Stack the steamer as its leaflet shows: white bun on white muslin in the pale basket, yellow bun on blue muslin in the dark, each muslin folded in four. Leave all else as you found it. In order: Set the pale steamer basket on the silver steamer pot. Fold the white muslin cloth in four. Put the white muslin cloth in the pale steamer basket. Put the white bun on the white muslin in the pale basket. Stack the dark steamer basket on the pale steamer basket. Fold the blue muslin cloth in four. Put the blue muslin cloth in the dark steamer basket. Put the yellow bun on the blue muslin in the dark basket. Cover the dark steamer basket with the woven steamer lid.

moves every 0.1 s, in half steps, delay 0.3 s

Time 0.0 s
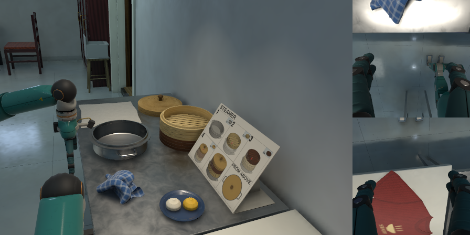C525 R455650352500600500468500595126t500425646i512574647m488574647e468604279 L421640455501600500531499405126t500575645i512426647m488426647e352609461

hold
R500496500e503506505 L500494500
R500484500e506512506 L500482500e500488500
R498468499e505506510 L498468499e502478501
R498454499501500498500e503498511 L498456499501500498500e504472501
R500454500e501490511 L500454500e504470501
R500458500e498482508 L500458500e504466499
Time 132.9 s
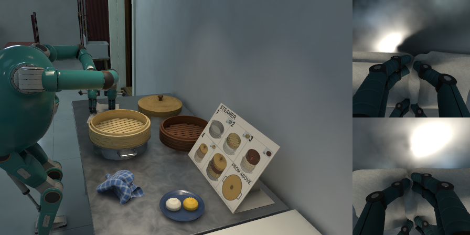C525 R412690665500600500507500400001t500489646i512507647m488508647e420617592 L385690663500600500495500600002t500511646i512492647m488493647e350615727

Rt500511495i500493496m500492496 Lt500475486i500521490m500519489
Rt500521490i500486492m500485492 Lt500473484i500522489m500521488
Rt500529484i500480488m500479488
hold
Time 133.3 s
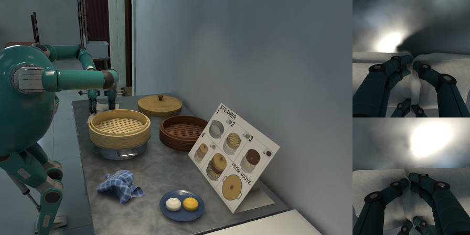C525 R412690665500600500507500400000t500487646i512503647m488505647e420617592 L385690663501600500495500600000t500510645i512493646m488495647e349615727

Ri500480489
Rt500526485
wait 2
R500486500 L497484501
R500462500 L497460501
R502430501 L502432501
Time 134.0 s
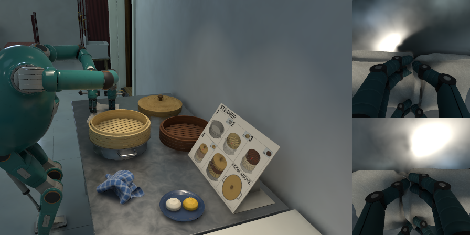C525 R412690665500600500507500400000t500489645i512503646m488503646e420617592 L385690663500600500495500600000t500509645i512495646m488496646e349615727

R500410500 L503412499
R500400500 L501400498e497436503
R501396498 L503396499
R507396492499502502500 L508396496
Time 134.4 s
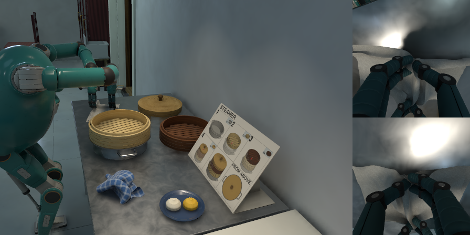C525 R413679665500600500507500400000t500491645i512502646m488502646e421612592 L385679663500600500495500600000t500509645i512495646m488496646e349610728

R513398485 L514400490500502500500
R524404472500506500500 L526406479500506500500
R534410460500508500500 L537412470499508502500
R545422449499510502500 L547424458501510503500
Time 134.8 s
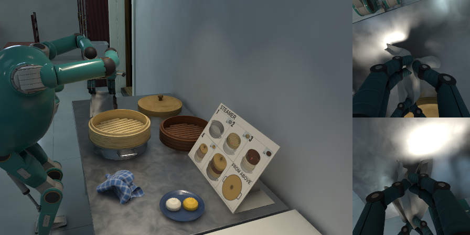C525 R414657664500600500506500400000t500491645i512502646m488502646e423599590 L386656662501600500496500600000t500509645i512495646m488496646e348597728

R552434441499514502500 L555436452502512501500e566470452
R559446433498516499500 L561446448500512500500e565474447
R562450429498514499500 L564454445500512500500e562476444
R565458428500514500500 L566460443500514500500e562482438
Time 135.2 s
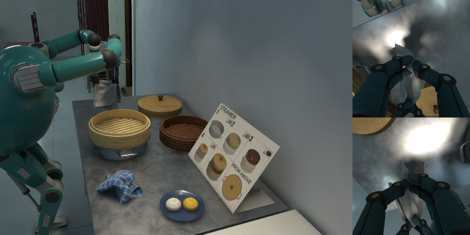C525 R422638655500600501500501400000t500491645i512502646m488502646e427589582 L394637655500600500503500600000t500509645i512495646m488496646e357589722

R565460426500516500500 L569462442501514498500e552470435
R566468424499516502500 L569470440500514500500e545462430
R566470424500516500500 L571472441501516498500
R566478422498518499500 L572478439499516497500
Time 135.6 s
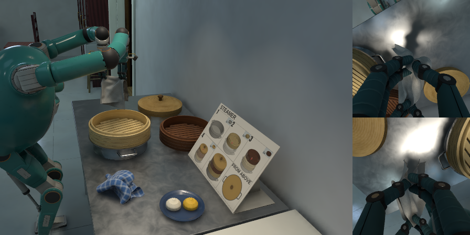C525 R436627639500600501488501401000t500491645i512502646m488502646e431584567 L409627642500600500513500599000t500509645i512495646m488496646e372584709

R569482421498518499500 L572482439499516497500
R569486421500516500500e500486441 L574486437501518498500
R569490421500516500500e496480446 L574490437501518498500
R564490424500516500500e496490453 L569492440500516500500
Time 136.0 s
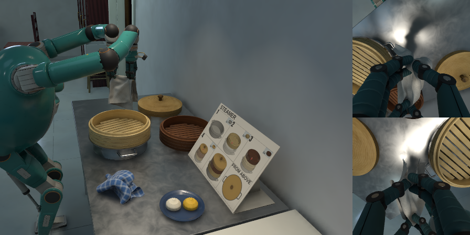C525 R451621622500600500475500403000t500491645i512502646m488502646e434581553 L424621629500600500524500597000t500509645i512495646m488496646e382578692

R557492432500514500500e497498461 L563492446501514498500
R545496449498512499500e497498476 L548496461501510498500
R529496467498508499500 L533498475499508497500
R514498483 L516498488
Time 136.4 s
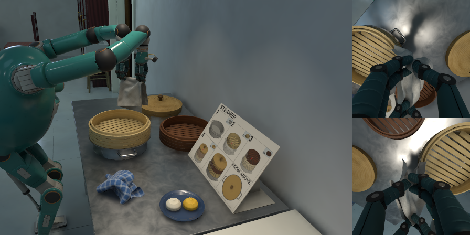C525 R465618605500600501463500407000t500491645i512502646m488502646e433579541 L440618615499600500537500593000t500509645i512496646m488496646e390577671

hold
hold
R499500502501500498500
hold
